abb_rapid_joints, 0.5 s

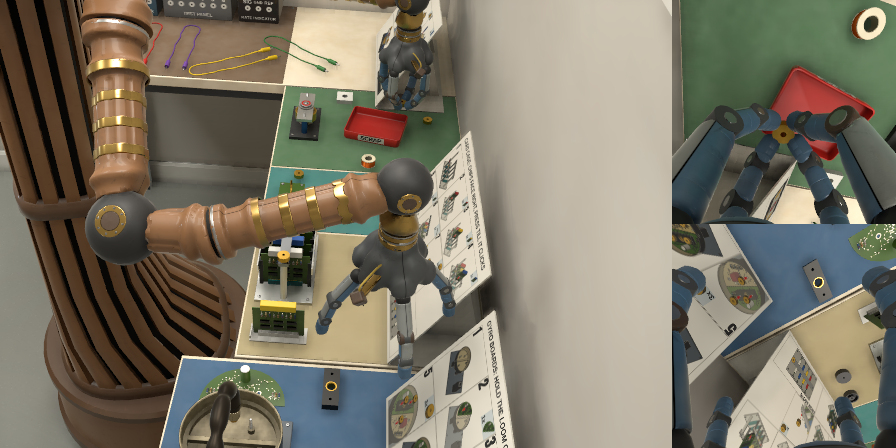R joints 103 53 -81 105 55 -105 -96, 445 -679 1013, 0 0 -100, 0 100 0, 195, tips 0 -110 179, 109 0 179, 0 109 179, -109 0 179. L joints 31 45 -74 86 43 -98 90, 703 99 914, 2 -1 -100, -70 -71 -1, 19, tips 0 18 179, 19 1 179, 0 -21 179, -20 0 178. Torso joints 494. Base. Camera 143 -1465 1973, 19 72 -67, 98 -21 5
T_ROB_R: MoveAbsJ [102.5,53.3,-81.2,104.7,55.4,-105.4,-95.6], vmax, fine, tool0;
T_ROB_R: g_MoveTo 195.4;
T_ROB_R: Set_thumb [0.0,-109.6,178.9];
T_ROB_R: Set_index [109.4,0.0,179.0];
T_ROB_R: Set_middle [0.0,109.4,179.0];
T_ROB_R: Set_ring [-109.4,0.0,179.0];
T_ROB_L: MoveAbsJ [30.6,45.4,-73.6,85.9,43.2,-97.5,90.2], vmax, fine, tool0;
T_ROB_L: g_MoveTo 18.6;
T_ROB_L: Set_thumb [0.0,17.6,178.8];
T_ROB_L: Set_index [18.8,0.5,178.7];
T_ROB_L: Set_middle [0.1,-20.6,178.6];
T_ROB_L: Set_ring [-19.6,-0.4,178.1];
Set_torso [494.2];
Set_base [0.0,0.0,0.0];

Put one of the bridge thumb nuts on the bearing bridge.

T_ROB_R: MoveAbsJ [102.4,53.3,-81.3,104.6,55.2,-105.3,-95.6], vmax, fine, tool0;
T_ROB_L: MoveAbsJ [46.7,32.5,-81.3,106.5,34.0,-108.2,110.6], vmax, fine, tool0;
T_ROB_L: g_MoveTo 3.6;
T_ROB_L: Set_thumb [0.0,11.1,175.4];
T_ROB_L: Set_index [8.8,-1.5,173.7];
T_ROB_L: Set_middle [-0.2,-11.5,174.4];
T_ROB_L: Set_ring [-10.4,-0.2,173.9];
Set_base [0.1,-0.2,0.0];
